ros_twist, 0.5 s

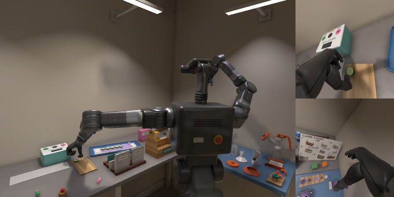R 481 -292 563, 0 0 -100, 100 0 0, 96, tips 15 -12 123, 21 106 124, 4 106 125, -13 107 122, -28 104 102. L 294 733 41, 1 1 -100, -43 -90 -2, 27, tips 16 -17 107, 16 -76 107, 6 -43 74, -10 -41 66, -22 -39 59. Base. Camera -797 386 597, 98 -13 -13, -13 -99 3

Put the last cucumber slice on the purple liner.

right_twist: {linear: {x: 0.000, y: 0.000, z: 0.000}, angular: {x: 0.00, y: 0.00, z: 0.00}}
right_gripper: {position: 0.096}
right_thumb: {thumb_x: 0.000, thumb_y: 0.000, thumb_z: 0.000}
right_index: {index_x: 0.000, index_y: 0.000, index_z: 0.000}
right_middle: {middle_x: 0.000, middle_y: 0.000, middle_z: 0.000}
right_ring: {ring_x: 0.000, ring_y: 0.000, ring_z: 0.000}
right_little: {little_x: 0.000, little_y: 0.000, little_z: 0.000}
left_twist: {linear: {x: 0.005, y: -0.007, z: -0.045}, angular: {x: 0.00, y: 0.00, z: 0.00}}
left_gripper: {position: 0.027}
left_thumb: {thumb_x: 0.000, thumb_y: 0.000, thumb_z: 0.000}
left_index: {index_x: 0.000, index_y: 0.000, index_z: 0.000}
left_middle: {middle_x: 0.000, middle_y: 0.000, middle_z: 0.000}
left_ring: {ring_x: 0.000, ring_y: 0.000, ring_z: 0.000}
left_little: {little_x: 0.000, little_y: 0.000, little_z: 0.000}
cmd_vel: {linear: {x: 0.000, y: 0.000}, angular: {z: 0.000}}
